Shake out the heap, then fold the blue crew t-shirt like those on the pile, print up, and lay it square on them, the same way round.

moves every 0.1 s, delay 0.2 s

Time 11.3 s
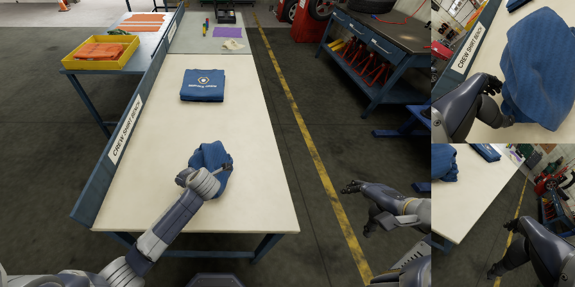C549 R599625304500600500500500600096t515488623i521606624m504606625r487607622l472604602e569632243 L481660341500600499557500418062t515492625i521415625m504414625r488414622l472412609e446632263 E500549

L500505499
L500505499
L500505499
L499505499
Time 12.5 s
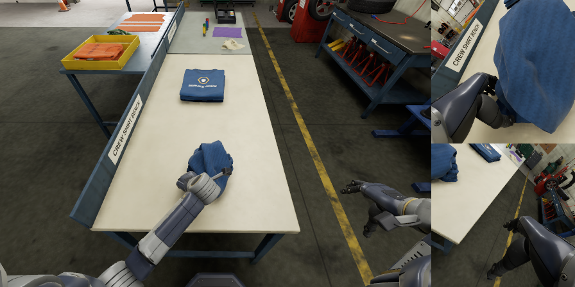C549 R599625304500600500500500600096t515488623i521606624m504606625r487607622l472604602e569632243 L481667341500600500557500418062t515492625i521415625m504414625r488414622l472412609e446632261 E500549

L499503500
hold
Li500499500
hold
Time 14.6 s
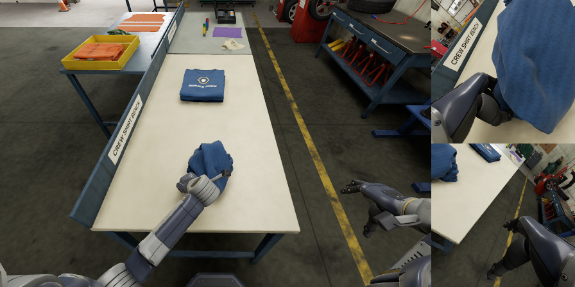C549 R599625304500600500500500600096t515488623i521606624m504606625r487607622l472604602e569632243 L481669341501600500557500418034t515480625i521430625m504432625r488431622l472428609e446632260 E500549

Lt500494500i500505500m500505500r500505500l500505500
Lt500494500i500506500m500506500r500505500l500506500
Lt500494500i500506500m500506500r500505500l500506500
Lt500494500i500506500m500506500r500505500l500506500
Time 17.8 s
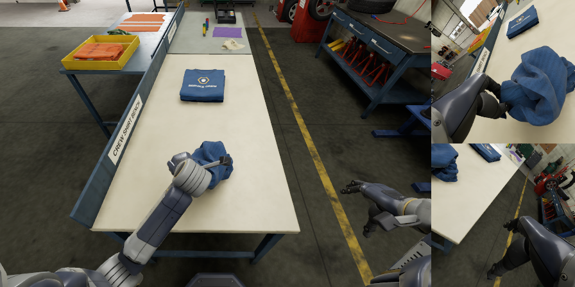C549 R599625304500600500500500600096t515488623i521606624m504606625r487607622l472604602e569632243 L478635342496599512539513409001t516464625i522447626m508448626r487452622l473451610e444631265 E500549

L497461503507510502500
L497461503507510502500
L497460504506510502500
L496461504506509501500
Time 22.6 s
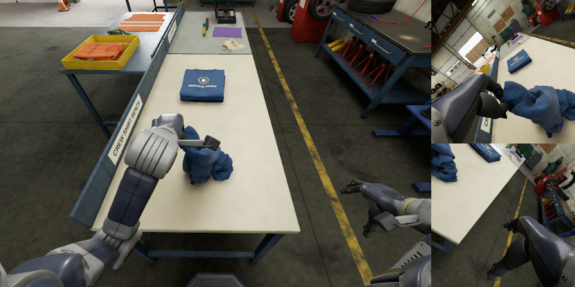C549 R599625304500600500500500600096t515488623i521606624m504606625r487607622l472604602e569632243 L476598347497594534508534406001t516464625i522447626m508448626r487452622l473451610e441623284 E500549

L497465501508507498500
L496457501510508498500
L496453501511509499500
L496453501511509499500
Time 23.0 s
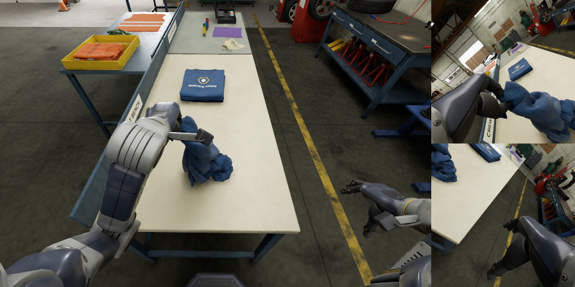C549 R599625304500600500500500600096t515488623i521606624m504606625r487607622l472604602e569632243 L475587348501591543501542409001t517464625i522447626m508448626r487452622l473451610e440620289 E500549

L496454501511509498500e491478523
L497454501511509498500e491477521
L496453501511509498500
L496453501510510498500
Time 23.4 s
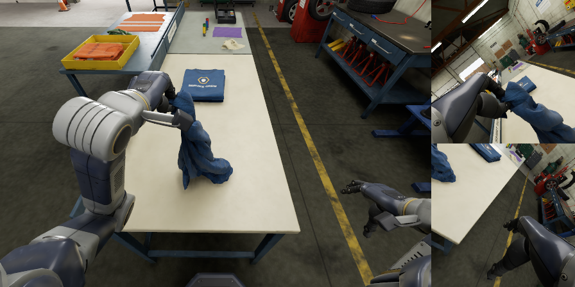C549 R599625304500600500500500600096t515488623i521606624m504606625r487607622l472604602e569632243 L474566350510582556490557418001t517464625i522447626m508448626r487452622l473451610e438611300 E500549

L497454501511509498500
L497454501511509498500
L497454501510509498500
L497453501509508498500
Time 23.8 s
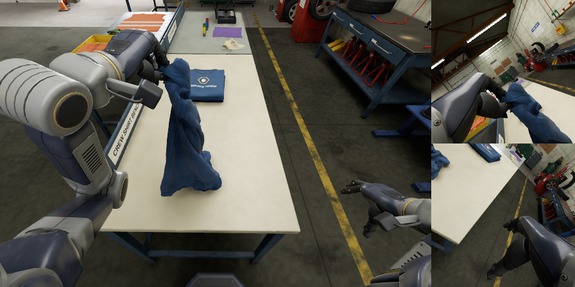C549 R599625304500600500500500600096t515488623i521606624m504606625r487607622l472604602e569632243 L473543351522571567480570432001t517463625i522447626m508448626r487452622l473451610e435598310 E500549

L497453501507507497500
L498453501506507497500
L499454501506507497500
L498454500506506497500
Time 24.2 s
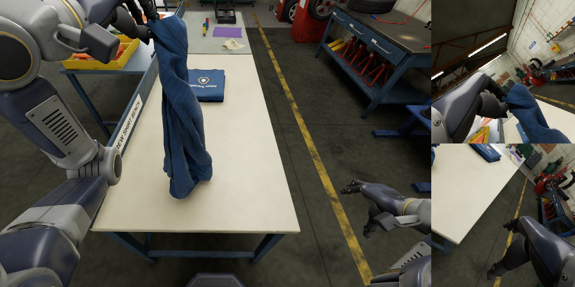C549 R599625304500600500500500600096t515488623i521606624m504606625r487607622l472604602e569632243 L473524353531563571476577442001t517463625i522447626m508448626r487452622l473451610e434588315 E500549

L498453500507506496500
L499453500507507496500
L499453501506507497500
L499455501506506497500
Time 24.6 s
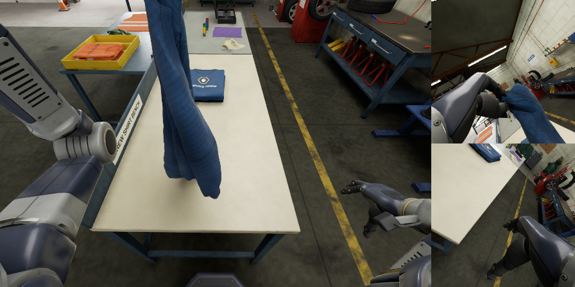C549 R599625304500600500500500600096t515488623i521606624m504606625r487607622l472604602e569632243 L473503353541555573474583451001t517463625i522447626m508448626r487452622l473451610e434573320 E500549

L499463500505505497500
L499472499504504498500
L499484499
hold
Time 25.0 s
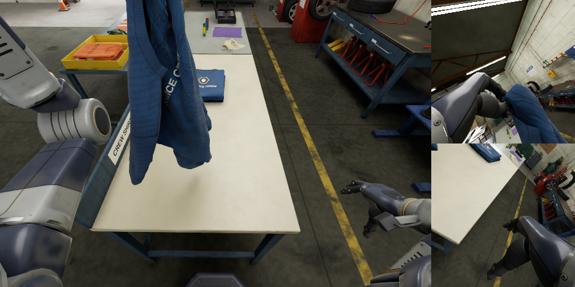C549 R599625304500600500500500600096t515488623i521606624m504606625r487607622l472604602e569632243 L473484354550548572473588461001t518463625i522446626m508448626r487452622l473451610e436558321 E500549

L500500498
hold
hold
hold
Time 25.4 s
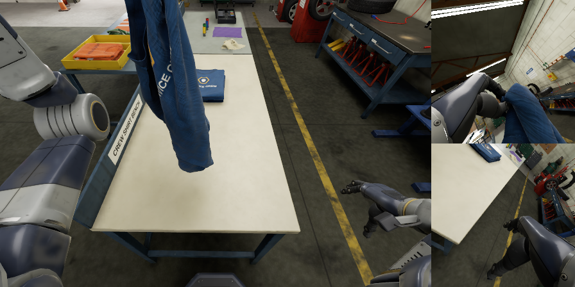C549 R599625304500600500500500600096t515488623i521606624m504606625r487607622l472604602e569632243 L473483354550547572473588461001t518463625i522446626m508448627r487452622l473451610e436557321 E500549

hold
hold
hold
hold
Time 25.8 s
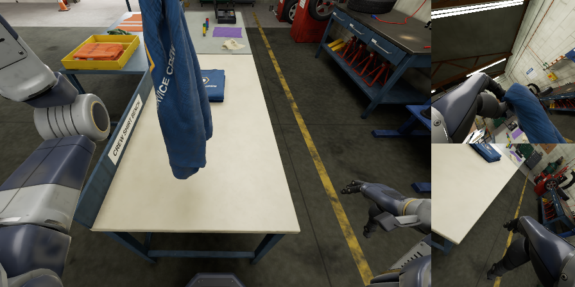C549 R599625304500600500500500600096t515488623i521606624m504606625r487607622l472604602e569632243 L473483354550547572473588461001t518463625i522446626m508448627r487452622l473451610e436558321 E500549

L500499498
E502491
E507468
E514438
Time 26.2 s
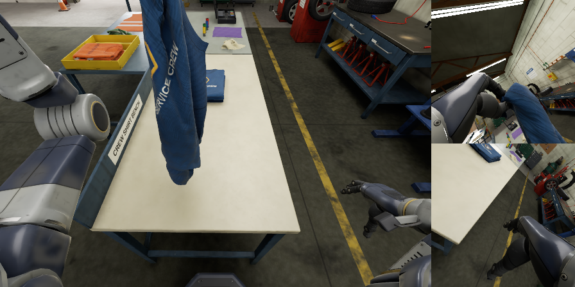C549 R599625304500600500500500600096t515488623i521606624m504606625r487607622l472604602e569632243 L473483354550547572473588461001t518463625i522446626m508448627r487452622l473451610e436558321 E500549

E519415
E520412
E515432
hold
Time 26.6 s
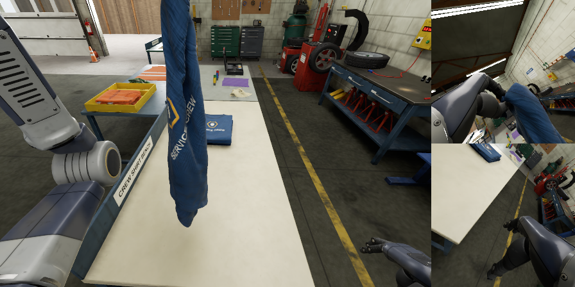C531 R603630293500600500507500600096t515488623i521606624m504606625r487607622l472604602e569637234 L481488352555547569471588463001t518463625i522446626m508448627r487452622l473451610e442563322 E504531

hold
hold
hold
hold
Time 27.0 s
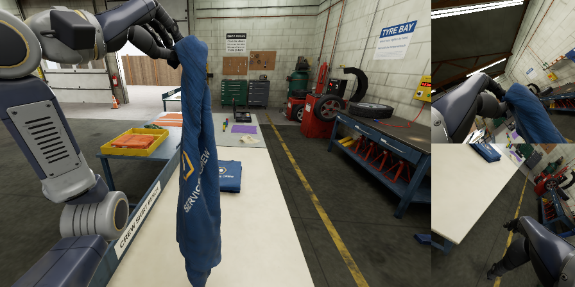C523 R605632289500600500510500600096t515488623i521606624m504606625r487607622l472604602e569639232 L485491352557547567470588464001t518463625i522446626m508448627r487452622l473451610e444565323 E506523

hold
hold
hold
hold
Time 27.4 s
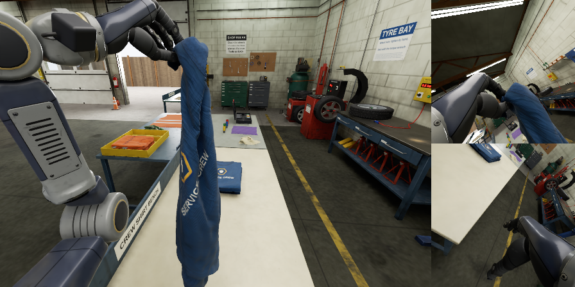C523 R605632289500600500510500600096t515488623i521606624m504606625r487607622l472604602e569639231 L485491352557547567470588464001t518463625i522446626m508448627r487452622l473451610e444565323 E506523

hold
hold
hold
hold
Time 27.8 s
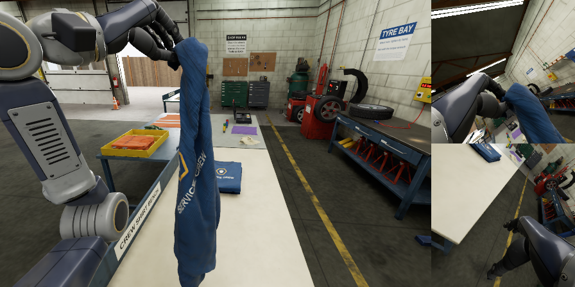C523 R605632289500600500510500600096t515488623i521606624m504606625r487607622l472604602e569639231 L485491352557547567470588464001t518463625i522446626m508448627r487452622l473451610e444565323 E506523

hold
hold
hold
hold
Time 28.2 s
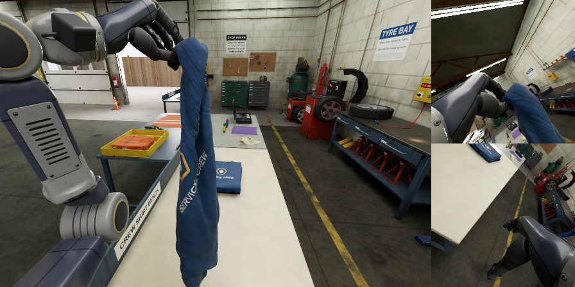C523 R605632289500600500510500600096t515488623i521606624m504606625r487607622l472604602e569639231 L485491352557547567470588464001t518463625i522446626m508448627r487452622l473451610e444565323 E506523

hold
hold
hold
hold
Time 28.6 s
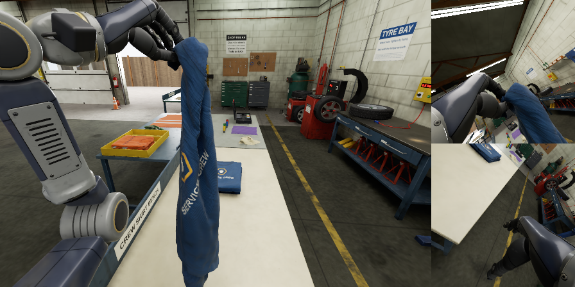C523 R605632289500600500510500600096t515488623i521606624m504606625r487607622l472604602e569639231 L485491352557547567470588464001t518463625i522446626m508448627r487452622l473451610e444565323 E506523

hold
hold
hold
hold
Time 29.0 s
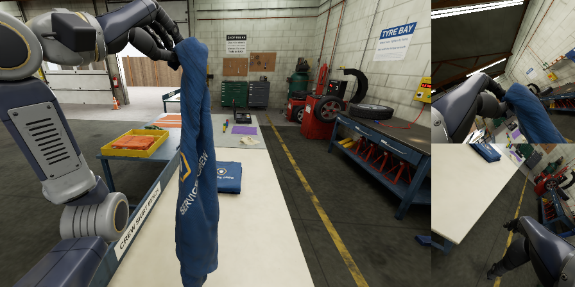C523 R605632289500600500510500600096t515488623i521606624m504606625r487607622l472604602e569639231 L485491352557547567470588464001t518463625i522446626m508448627r487452622l473451610e444565323 E506523

hold
hold
hold
hold
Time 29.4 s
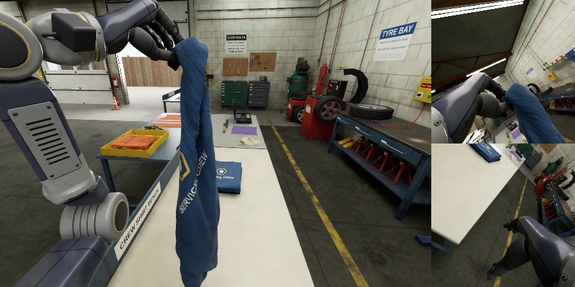C523 R605632289500600500510500600096t515488623i521606624m504606625r487607622l472604602e569639231 L485491352557547567470588464001t518463625i522446626m508448627r487452622l473451610e444565323 E506523

hold
hold
hold
hold
hold
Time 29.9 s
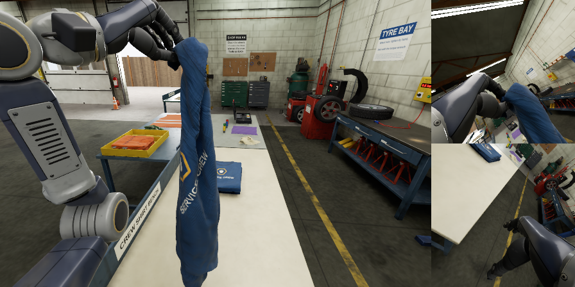C523 R605632289500600500510500600096t515488623i521606624m504606625r487607622l472604602e569639231 L485491352557547567470588464001t518463625i522446626m508448627r487452622l473451610e444565323 E506523

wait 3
R496491501503498500500t500502501i500498501m500498500r500498500l500498501 L501499498500497500500
R493482504507496500500t500510501i500490501m500489500r500489500l500492504e507499504 L502499497500494500500
R489474506510494501500t500511501i500489501m500488500r500488500l500492504e511498505 L504499496501491499500
R485468507512492501500t500513500i500488500m500488500r500489500 L506499496501488500500
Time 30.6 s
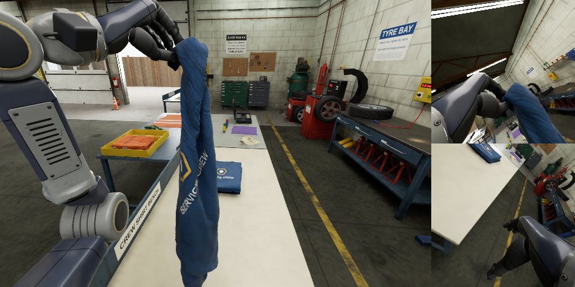C523 R604631290500600502509498600096t515488623i521605624m504606625r487606622l472604603e570639231 L485491352556547568470588463001t518463625i522446626m508448627r487452622l473451610e445565323 E506523

R484466508513491501500t500505501i500499500m500499500r500495500l501496502 L506499497500487500500
R483466508513491501500t500518501i500492501m500495500r500495500l501495502 L506499497500487500500
R482466508513491501500t500506500i500498500m500499500r500497500 L506499497500487500500
R481467508514491502500t501518499i500490500m500494500e516494498 L505499497500487500500
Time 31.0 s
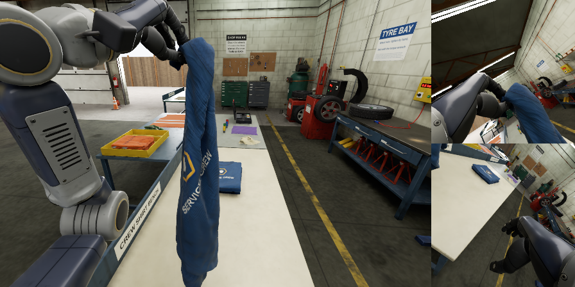C523 R598618294498598518498482598075t515502624i521592625m504593625r488593622l472596607e576638233 L487491351544547577477588459001t517463625i522446626m508448627r487452622l473451610e445563323 E506523

R480467508514492502500t500493499i500501499m500498500e515494498 L505499498500487500500
R479467508513492502500e514494501 L504499497501487500500
R478467509513491502500 L504499497501487500500
R478467509513491503500 L504499498500487500500
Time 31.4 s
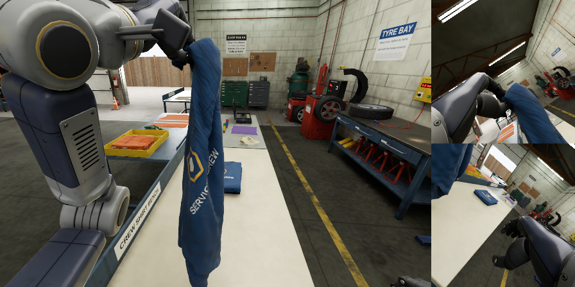C523 R590603299492593537486462591057t516515625i521585626m504589625r488590622l473592608e583635233 L489491351528547584485588455001t517463625i522446626m508448627r487452622l473451610e446558323 E506523

R477468509512491504500 L503499498500488500500
R476468509512491505500 L503499498500489500500e502488498
R475468509512491506500 L503500498500489500500
R474468508511491506500 L503499498500488500500
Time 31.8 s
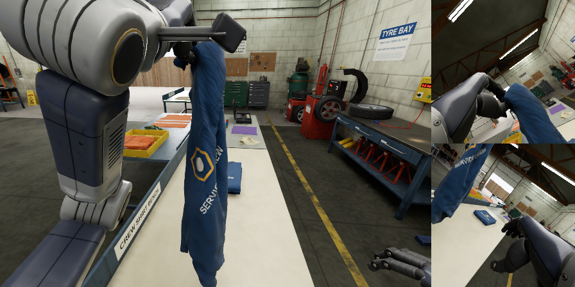C523 R580588304483584552476445580070t515505624i521589625m504589625r488590622l473591608e590632235 L490491351511547588494588454001t517463625i522447626m508448627r487452622l473451610e449554322 E506523

R473468508511491506500 L503499498500488500500
R471468509512490506500 L503499498500488500500
R470469509512490506500 L502500498500489500500
R469469509511491506500 L502499498500489500500
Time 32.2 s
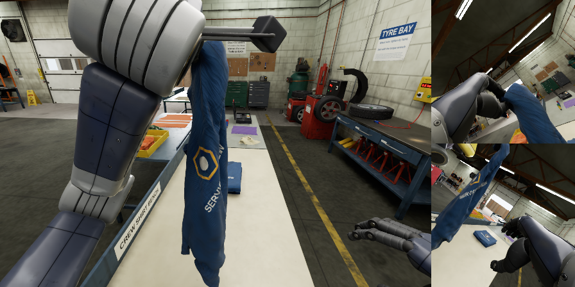C523 R568573309468572562471430566070t515505624i521589625m504589625r488590622l473591608e596629241 L492491351495547588502588453001t517463625i522447626m508448627r487452622l473451610e451548321 E506523

R468469509511491506500e506492519 L501499499501489499500
R468470508512491506500e504493520 L501499499501489499500e512494498
R473475507510493505500e501495520 L501499499500490500500e514498498
R479481505507494504500e499496516 L501499498500493500500
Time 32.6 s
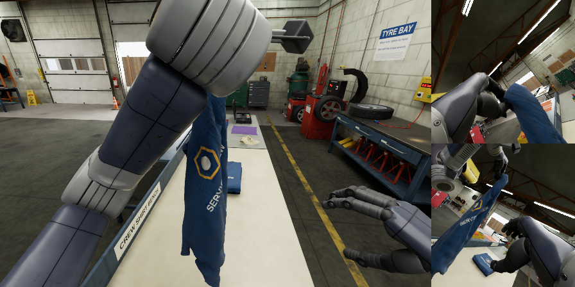C523 R554559313453557567469418548070t515505624i521589625m504589625r488590622l473591608e599625249 L492491351480546586511589455001t517463624i522447626m508448627r487452622l473451610e454543319 E506523

R488490502504497502500e498498508 L500499498500496500500e507501500
R495497499
hold
L498499498
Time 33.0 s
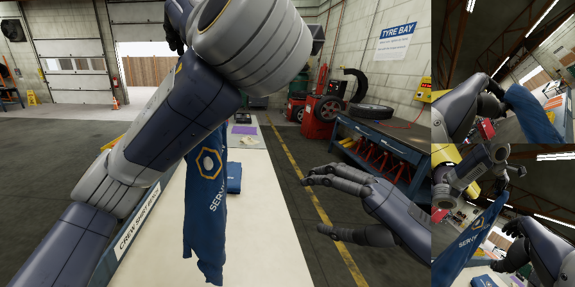C523 R545551316444547568470412536070t515505624i521589625m504589625r488590622l473591608e600623256 L493491351471547583516588456001t517463624i522447626m508448627r487452622l473451610e460543319 E506523

hold
hold
R499499498
L498500499
hold
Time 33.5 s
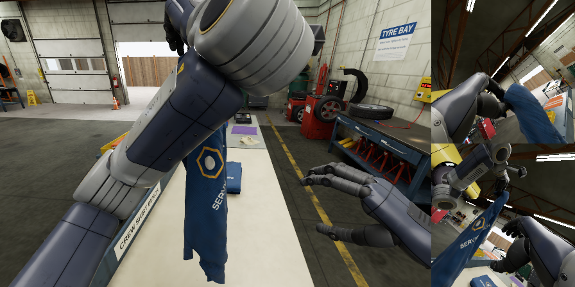C523 R545551316444547568470412536070t515505624i521589625m504589625r488590622l473591608e600623256 L493491351471547583516588456001t517463624i522447626m508448627r487452622l473451610e460543319 E506523

L498499499
hold
hold
hold
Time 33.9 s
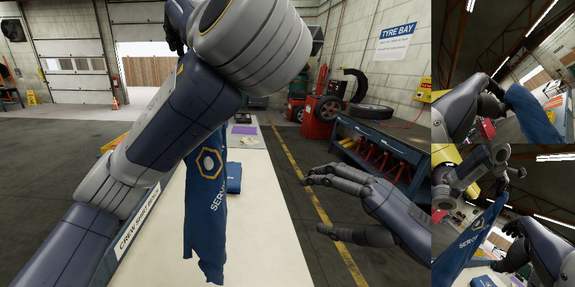C523 R545551316444547568470412536070t515505624i521589625m504589625r488590622l473591608e600623256 L493491351471547583516588456001t517463624i522447626m508448627r487452622l473451610e459543319 E506523

hold
hold
hold
hold
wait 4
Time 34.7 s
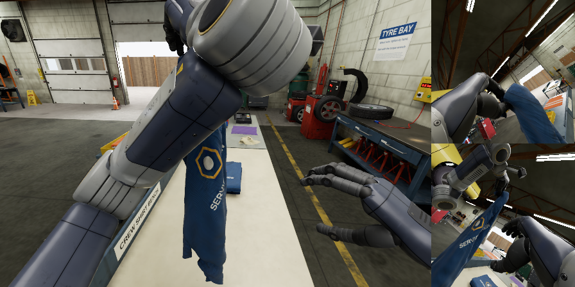C523 R545551316444547568470412536070t515505624i521589625m504589625r488590622l473591608e600623256 L493491351471547583516588456001t517463624i522447626m508448627r487452622l473451610e459543319 E506523

hold
Re493503507
Re488505512
R498499499e489504512 L498499499500501500500
R501496501498500502500e498498510 L498500498500504500500
R504491502495500504500e508491509 L497501497500507500500
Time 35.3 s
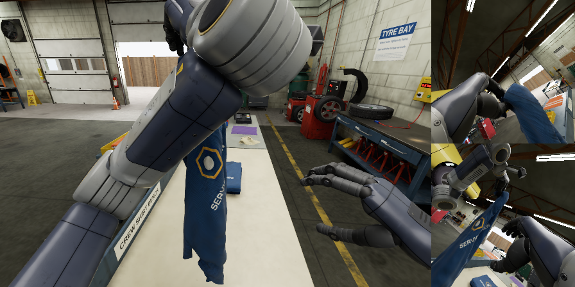C523 R545551316444547568470412536070t515505624i521589625m504589625r488590622l473591608e597624259 L493491351471547583516588456001t517463624i522447626m508448627r487452622l473451610e459543319 E506523

R507485504492501507500 L496502497499511500500
R509481505491502509500 L496503497499514500500
R508480506490502510500 L495504497499515500500
R506480507489501510500 L495505497499516499500
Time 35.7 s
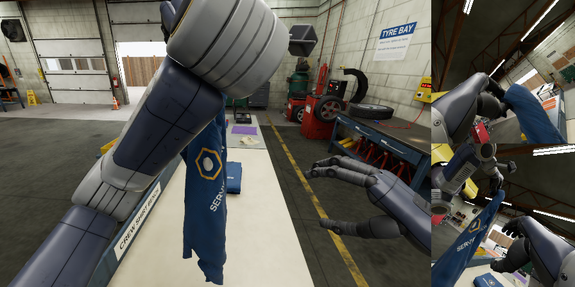C523 R547547317441548565476413543070t515505624i521589625m504589625r488590622l473591608e600620263 L492492351480547586511588454001t517463624i522447626m508448627r487452622l473451610e457545320 E506523

R504480508489501510500 L496505497500516499500
R503479507490501510500 L497505496500516500500
R503479507490502509500 L497505496499516500500
R502480507490502509500 L497505496499516500500
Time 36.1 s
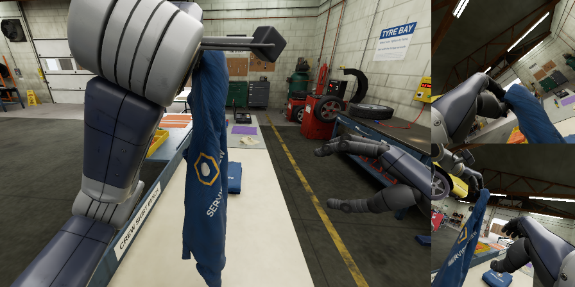C523 R550539320435549558490419557070t515505624i521589625m504589625r488590622l473591608e607610269 L492494350501548588500588452001t517463624i522447626m508448627r488452622l473451610e454553322 E506523

R500480507490501510500 L497506496499516500500
R499480507489501510500 L497507497499515500500e493517501
R497479507488502509500 L497507497499515500500
R495479507488503508500 L498506496499515501500
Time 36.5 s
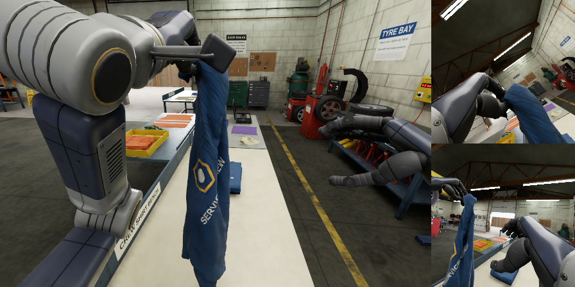C523 R551530324429548552503428570070t515505624i521589625m504589625r488590622l473591608e612599274 L492497349522550584487587452001t517463625i522447626m508448627r488452622l473451610e452561323 E506523

R494479507487502507500 L499507496498515501500
R493479508486502507500e505462509 L499508496498515501500
R491478509486503507500 L500509496498515501500
R489478509487503507500 L501509496498515501500
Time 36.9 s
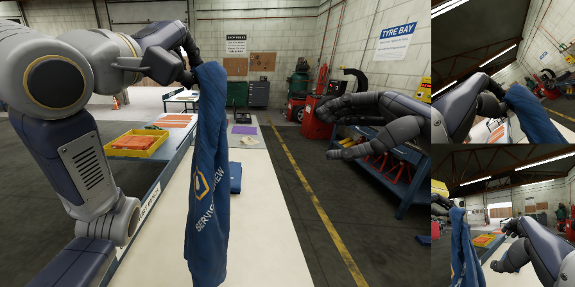C523 R549520328424548543514447583070t515505624i521589625m504589625r488590622l473591608e616580280 L493501347542552574474585455001t517463625i522447626m508448627r488452622l473451610e450569323 E506523

R487478509487502507500 L501509495499515501500
R485479509486502507500e488467516 L502510494499515501500
R484479509486502507500e485468516 L503510494498515501500
R483479509487502507500 L503511495498514501500
